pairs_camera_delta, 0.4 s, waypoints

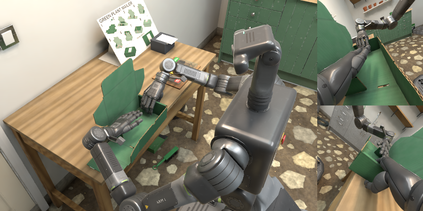R -26 21 1299, -16 86 48, -47 36 -80, 36, tips 16 26 123, 21 79 125, 4 76 125, -12 75 121, -28 87 109. L -111 130 1184, 42 49 76, -34 87 -37, 30, tips 55 -104 74, 27 -144 97, 4 -154 102, -17 -145 97, -40 -123 85. Base. Camera 1767, 0 -73 -69

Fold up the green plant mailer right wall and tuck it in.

R: position x=+2 y=+1 z=+1 rotation rx=-0.3 ry=+0.2 rz=-0.1 grip=+17 thumb thumb_x=-1 thumb_y=-19 thumb_z=+1 index index_x=+0 index_y=-3 index_z=+0 middle middle_x=+0 middle_y=+0 middle_z=+1 ring ring_x=+0 ring_y=+2 ring_z=+1 little little_x=+1 little_y=-1 little_z=+0 | L: rotation rx=+0.0 ry=+0.7 rz=-0.6 grip=-1 thumb thumb_x=+0 thumb_y=+0 thumb_z=+0 index index_x=+0 index_y=+0 index_z=+0 middle middle_x=+0 middle_y=+0 middle_z=+0 ring ring_x=+0 ring_y=+0 ring_z=+0 little little_x=+0 little_y=+0 little_z=+0 | base forward=+0 left=+0 turn_left=+0.0
